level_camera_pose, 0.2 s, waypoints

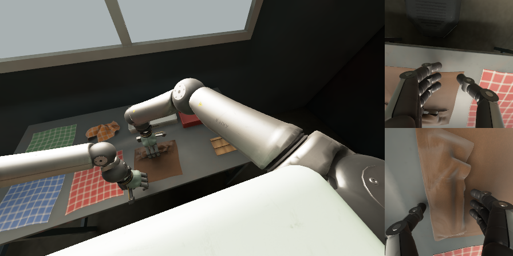R -230 701 351, 3 99 -10, 30 -10 -95, 89, tips 0 -56 145, 23 50 147, 0 51 147, -23 50 147. L -263 677 141, 0 100 0, -95 0 -31, 30, tips 0 25 145, 23 -23 147, 0 -23 147, -23 -22 147. Base. Head -18 54. Camera 1543, 0 81 59, 100 0 0
R443675338503599490530490405089t500500500i500500500m500500500r500500500 L434669285500600500405500469030t500500500i500500500m500500500r500500500 B500500500 E500500

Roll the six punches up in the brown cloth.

R443675337502600493531492405086t500503500
